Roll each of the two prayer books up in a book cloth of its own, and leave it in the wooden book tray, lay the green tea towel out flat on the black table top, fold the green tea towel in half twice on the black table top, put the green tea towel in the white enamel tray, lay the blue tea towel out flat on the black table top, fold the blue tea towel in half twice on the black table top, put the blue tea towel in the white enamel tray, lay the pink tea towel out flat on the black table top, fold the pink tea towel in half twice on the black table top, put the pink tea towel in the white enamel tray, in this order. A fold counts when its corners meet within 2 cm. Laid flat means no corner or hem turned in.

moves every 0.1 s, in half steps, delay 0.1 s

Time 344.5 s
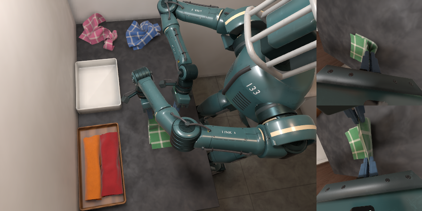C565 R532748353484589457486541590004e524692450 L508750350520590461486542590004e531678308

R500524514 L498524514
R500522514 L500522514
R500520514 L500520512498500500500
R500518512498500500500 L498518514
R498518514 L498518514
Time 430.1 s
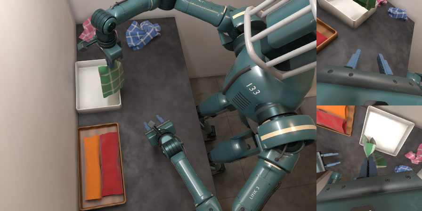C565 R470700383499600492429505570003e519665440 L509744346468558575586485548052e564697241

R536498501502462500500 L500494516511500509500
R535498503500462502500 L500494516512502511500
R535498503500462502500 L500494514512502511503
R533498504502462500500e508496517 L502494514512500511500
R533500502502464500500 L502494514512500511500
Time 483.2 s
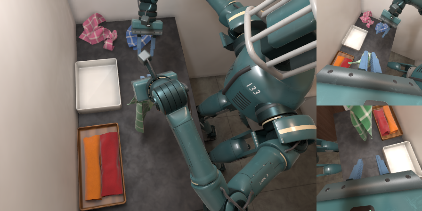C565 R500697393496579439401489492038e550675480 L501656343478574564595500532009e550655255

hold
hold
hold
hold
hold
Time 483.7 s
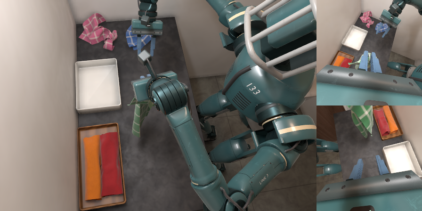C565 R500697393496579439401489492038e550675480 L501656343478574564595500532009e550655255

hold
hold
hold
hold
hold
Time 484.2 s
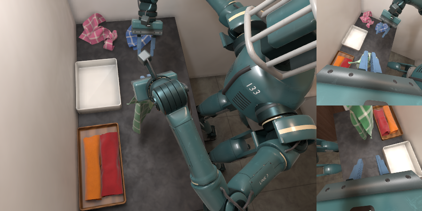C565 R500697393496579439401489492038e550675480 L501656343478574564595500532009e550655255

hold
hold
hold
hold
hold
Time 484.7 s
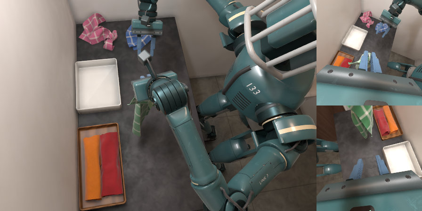C565 R500697393496579439401489492038e550675480 L501656343478574564595500532009e550655255

hold
hold
hold
hold
hold
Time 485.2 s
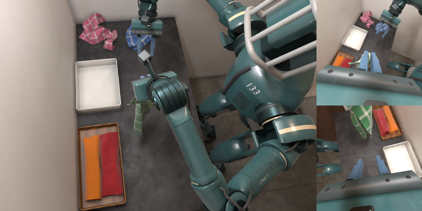C565 R500697393496579439401489492038e550675480 L501656343478574564595500532009e550655255

hold
hold
hold
hold
hold
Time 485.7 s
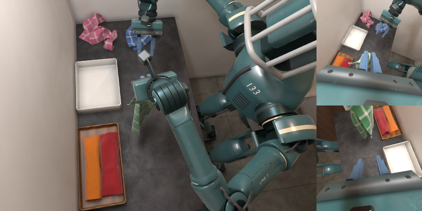C565 R500697393496579439401489492038e550675480 L501656343478574564595500532009e550655255

hold
hold
hold
hold
hold
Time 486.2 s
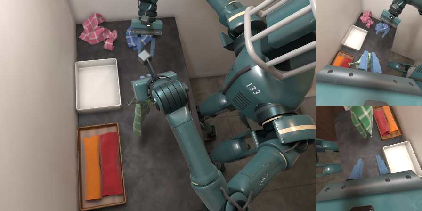C565 R500697393496579439401489492038e550675480 L501656343478574564595500532009e550655255

hold
hold
hold
hold
hold
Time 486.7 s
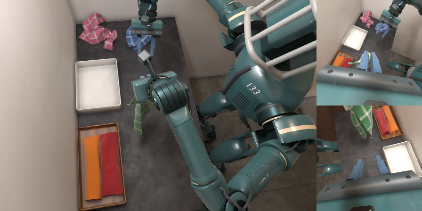C565 R500697393496579439401489492038e550675480 L501656343478574564595500532009e550655255

hold
hold
hold
hold
hold
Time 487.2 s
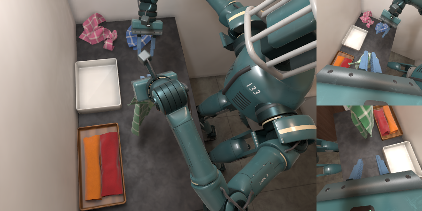C565 R500697393496579439401489492038e550675480 L501656343478574564595500532009e550655255

hold
hold
hold
hold
hold
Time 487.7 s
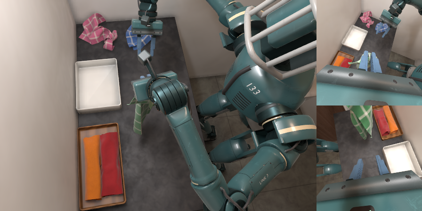C565 R500697393496579439401489492038e550675480 L501656343478574564595500532009e550655255

hold
hold
hold
hold
hold
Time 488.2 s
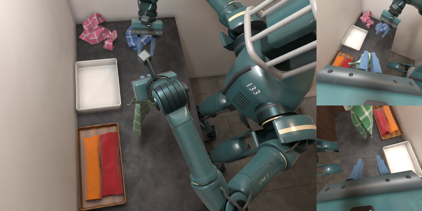C565 R500697393496579439401489492038e550675480 L501656343478574564595500532009e550655255

hold
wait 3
L500500498497502505500
L497498496493504509500
L497498496491504511500
L495498497489504512500
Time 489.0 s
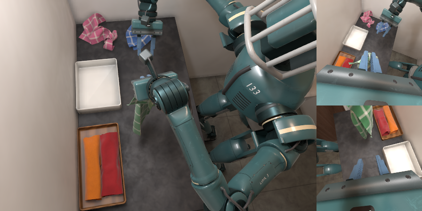C565 R500697393496579439401489492038e550675480 L501656342476575562595505530009e550654255

L495500497487506512500
L493500495486506514500
L493498495486506516500
L495498495484506516500
L493498495482508517500
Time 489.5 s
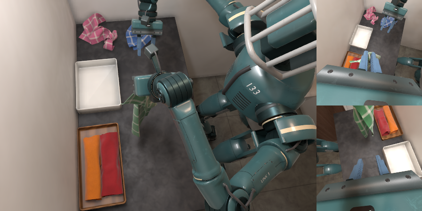C565 R500697393496579439401489492038e550675480 L499656341468579553595523523010e550651256

L493498495482508517500
L493498493482508517500
L493498493480508517500
L493498493478508517500
L493498495478508517500
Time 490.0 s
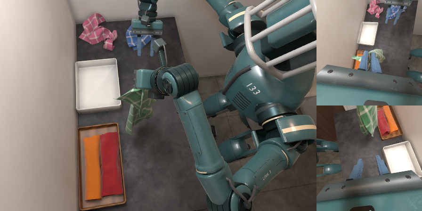C565 R500697393496579439401489492038e550675480 L497656339459582541591541509010e550648258

L493498493478510517500
L491496493478510517500
L491496493476510515500
L493498493476508515500
L493498493478508515500
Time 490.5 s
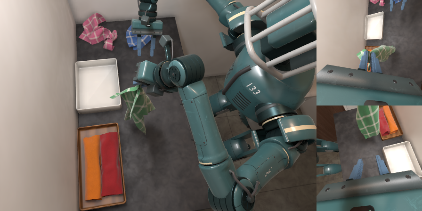C565 R500697393496579439401489492038e550675480 L495655337450582527583554491010e550644261

L493498495478510513500
L493498495476510513500
L493496493476508513500
L493496493477506511500
L493496495479506511500
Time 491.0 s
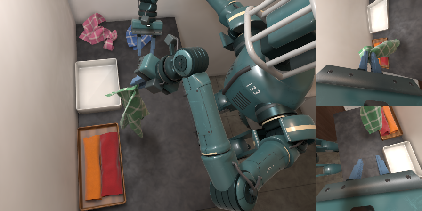C565 R500697393496579439401489492038e550675480 L493654336442580515575560473010e551640263

L493496495479508511500
L493498495477508509500
L493498493475508509500
L493496493475506509500e506480511
L493494495473506510500
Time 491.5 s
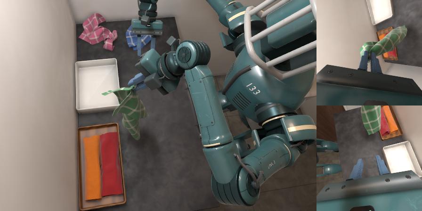C565 R500697393496579439401489492038e550675480 L491654334435576503567559455010e551636266

L493494495473508510500
L491494493473508508500
L491494493471506508500
L493494493471506508500
L493494493471506508500
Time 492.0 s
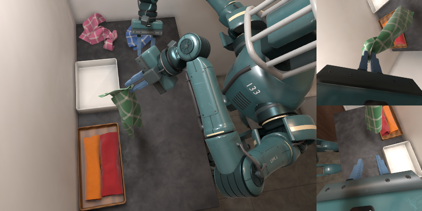C565 R500697393496579439401489492038e550675480 L489652332429569486558548434010e552632270

L491494493471506506500
L491494495471506506500
L493494493471506506500
L493494493471504506500
L493494495473504506500
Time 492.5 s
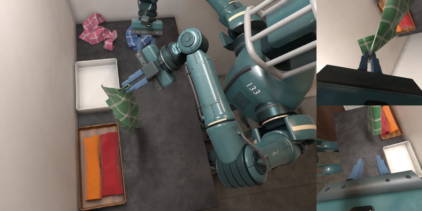C565 R500697393496579439401489492038e550675480 L486651330424559472552530420010e553629274

L493494495474504504500
L493494495474504504500
L493494495476502503500
L495496495478502503500
L495496495480502503500
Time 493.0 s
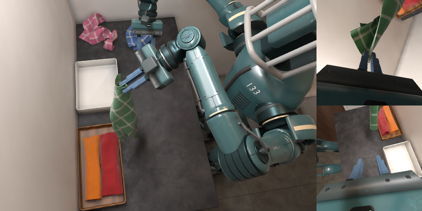C565 R500697393496579439401489492038e550675480 L485649329421548462549513414010e553626278

L495496497482502502500
L496494499484500502500
L497496496488500502500
L497498496490500501500
L498500498494500501500
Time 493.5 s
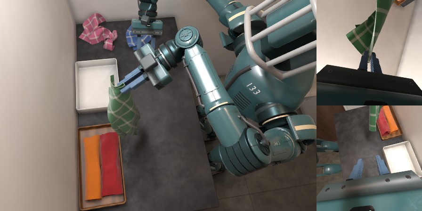C565 R500697393496579439401489492038e550675480 L484648328420542457548502412010e553625280

L498500500496500499500
hold
hold
hold
hold
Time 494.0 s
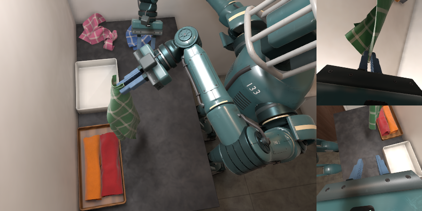C565 R500697393496579439401489492038e550675480 L483648328420541456548499412010e553625281

hold
hold
hold
hold
hold
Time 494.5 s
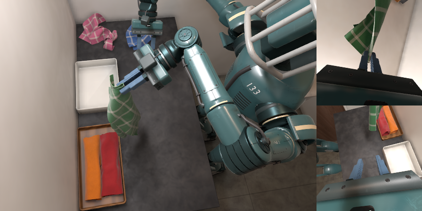C565 R500697393496579439401489492038e550675480 L483648328420541456548500412010e553625281

hold
hold
hold
hold
hold
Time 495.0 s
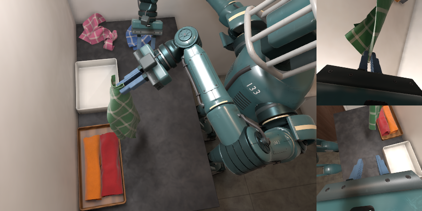C565 R500697393496579439401489492038e550675480 L483648328420541456548500412010e553625281

hold
hold
hold
hold
hold
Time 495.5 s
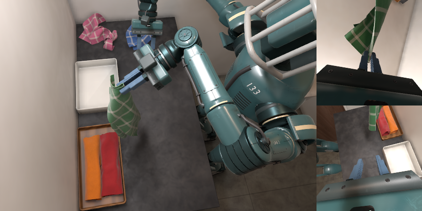C565 R500697393496579439401489492038e550675480 L483648328420541456548500412010e553625281

hold
hold
hold
hold
hold
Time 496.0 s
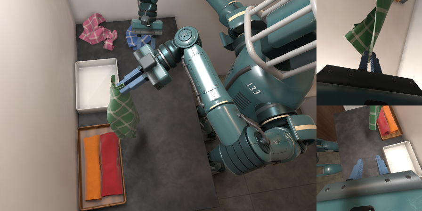C565 R500697393496579439401489492038e550675480 L483648328420541456548500412010e553625281

hold
hold
hold
hold
hold
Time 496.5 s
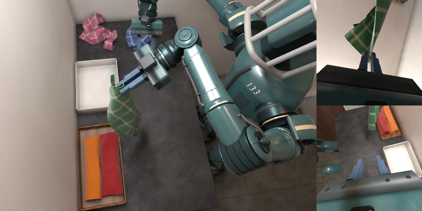C565 R500697393496579439401489492038e550675480 L483648328420541456548500412010e553625281

hold
hold
hold
hold
hold
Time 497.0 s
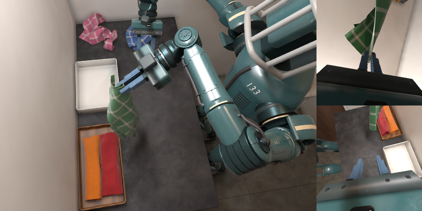C565 R500697393496579439401489492038e550675480 L483648328420541456548500412010e553625281

hold
hold
hold
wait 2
R499502496498500498500 L500500500500502500500
R499506494496500499503 L500498500500506500500
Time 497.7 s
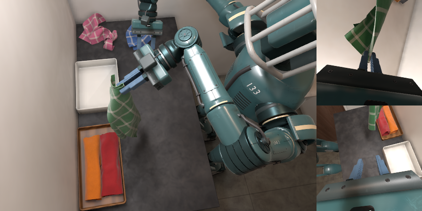C565 R500697393496579438401489492038e550675480 L483648328420541457547500412010e553625281

R499508490494498499500 L500498500500508500500
R499508490494498499500 L500500500500508498500
R496508488494498497500 L500500500502508498500
R496510486492498497500 L500500500502510498500
R496512484492498497500 L500500500500510498500
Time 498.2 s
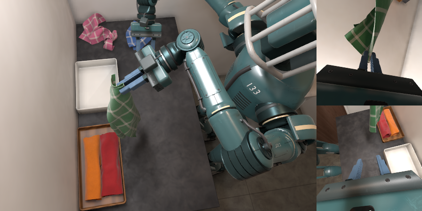C565 R499699390499575433401491491041e549677479 L483648328417543464540500408010e554625277

R496512484492500497500 L500500500500512498500
R496512484490498497500 L500500500502512498500
R498512482490498497500 L500500498502512500500
R498514482490498497500 L500500500500514500500
R495514480487498496503 L500498500500514500500
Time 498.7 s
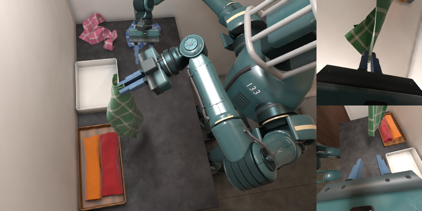C565 R498702385502568427401492490041e548680478 L483648328414544474529500404010e556627271

R495514480487498496500 L500498500500514500500
R495516480488498498500 L500500500500514500500
R495516478488498498500 L500500500500514500500
R495516478487498496500 L500500500500514502500
R495516478487498496500e491506493 L500500500500512502500
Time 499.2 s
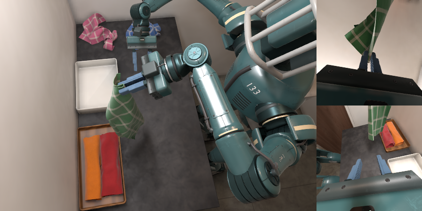C565 R497707380506559419401495489044e546684477 L483648328411544486516500401010e558629265

R495516478487498496500e493508495 L500500498500512502500
R497514478488498498500 L500500500500512502500
R497516478488498498503 L500500500500512502500
R495516478487496496500 L500500500500510502500
R495516478487496496500 L500498500500510502500
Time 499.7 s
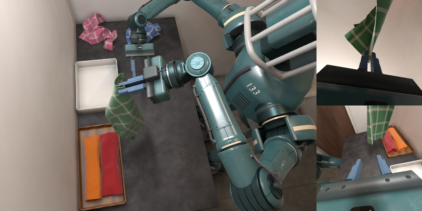C565 R496710374510549414401497487047e543688474 L483648328409542495506500400010e559632260

R495516478487498496500 L498500500498510502500
R497516480488498498500 L500500500498508502500
R495516480488498498500 L500500500500506502500
R495514480487498496500 L500500500500504502500
R495514480489500495500 L500500498500504500500
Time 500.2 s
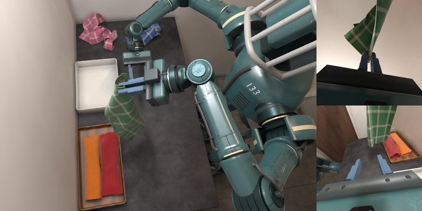C565 R494715368514537408401499484047e541694470 L483648328408540501498500400010e560634257

R497514480490500497500
R496514482490498497500
R496512484490498497500
R498512484490498497500
R498510484492498499503
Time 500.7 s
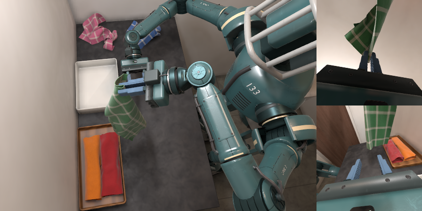C565 R493718363516527405401500483047e539700466 L483648328409541503497500400010e561634256

R498510486492500499500
R496508488492500497500
R497508490494498499500
R497506490496498499500e500522488
R499506492496500499500e503520490
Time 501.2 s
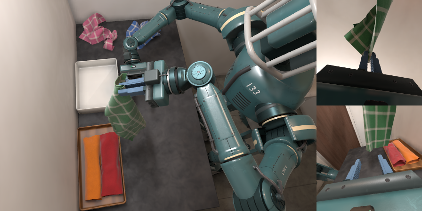C565 R492721360518521404402500482050e538705463 L483648328409541503497500400010e561634256

R499506494496500499500
R499502496
hold
R500500498
hold
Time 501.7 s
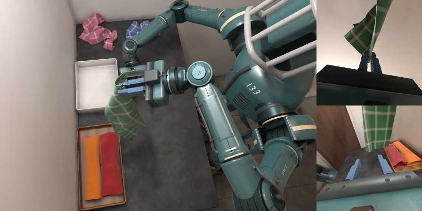C565 R492722359518519403402500482050e538707462 L483648328409541503497500400010e561634256

hold
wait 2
R503500494
R506502483500500500497
R509502475
R508502471
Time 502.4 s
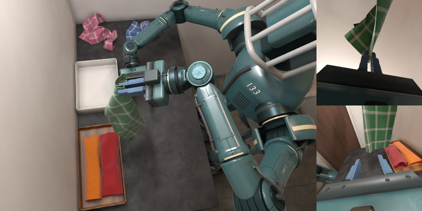C565 R493722357518519404402500482047e538707460 L483648328409541503497500400010e561634256

R510502468
R510502468
R508502471
R508502471500500500497
R507504475
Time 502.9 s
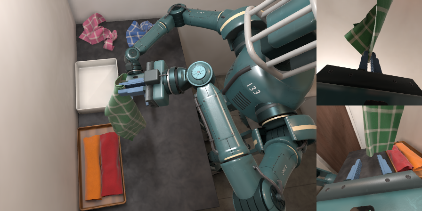C565 R495722348518519403402500482047e536709456 L483648328409541503497500400010e561634256

R505502477e490500489
R503502477e490498489
R503504477e492502487
R505506477e494504487
R505504479500500500497e494504487
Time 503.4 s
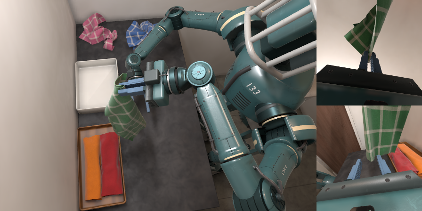C565 R497724341518519403402501482044e533710453 L483648328409541503497500400010e561634256

R504502481e494504489
R503504481e494504489
R504504483e495502491
R502502488500500500497
R501502492
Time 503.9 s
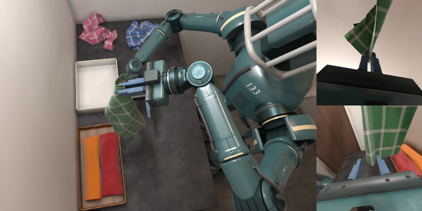C565 R498724337518519404402501482038e532711450 L483648328409541503497500400010e561634256

hold
R500500498
R500500498500500500496
hold
hold
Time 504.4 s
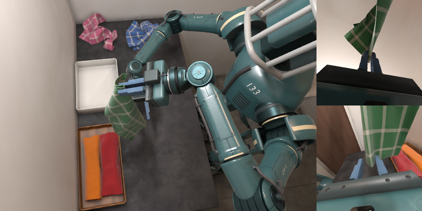C565 R498725336518519404402501482034e532711449 L483648328409541503497500400010e561634256

R500500500500500500494
hold
R500500500500500500493
hold
hold
